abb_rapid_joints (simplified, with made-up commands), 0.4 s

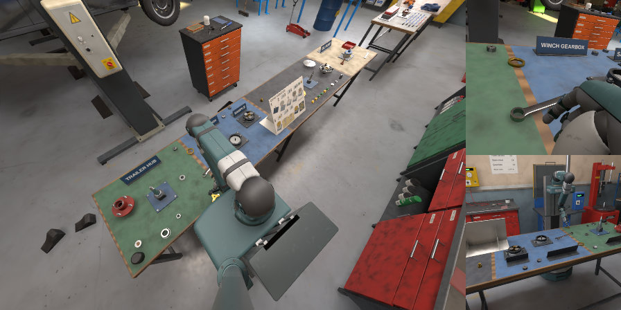R joints 2 85 138 -90 42, 347 23 932, 29 39 -87, 83 -56 2, 52, tips 15 1 124, 15 92 125, 6 44 75. Torso joints 914. Base. Camera -6 132 1850, 41 -31 -86, -61 -79 0
MoveAbsJ [2.2,85.0,137.9,-89.5,41.8], v10, fine, tool0;
g_MoveTo 51.9;
Set_thumb [15.4,1.1,124.1];
Set_index [15.5,91.9,125.0];
Set_middle [6.3,44.0,74.6];
Set_torso [913.9];
Set_base [0.0,0.0,0.0];

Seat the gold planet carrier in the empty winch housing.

MoveAbsJ [0.4,87.2,139.7,-90.4,35.3], v100, fine, tool0;
g_MoveTo 51.8;
Set_thumb [15.4,1.2,124.1];
Set_index [15.5,92.2,125.0];
Set_middle [6.3,43.9,74.7];
Set_base [0.1,0.0,0.0];
